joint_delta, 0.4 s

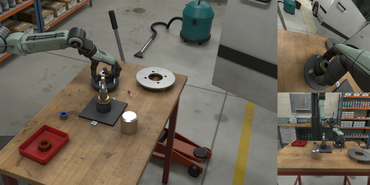R joints 7 9 93 17 -69 -28, 625 3 51, 0 0 -100, 94 33 0, 69, tips 19 13 149, 31 101 150, 8 101 150, -14 49 79. Torso joints 729. Base. Camera 681 -1312 898, 7 81 -58, 100 -6 4

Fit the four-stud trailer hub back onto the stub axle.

R500498500500504499476t503538492i499479497m500480496r500500497 B500500500
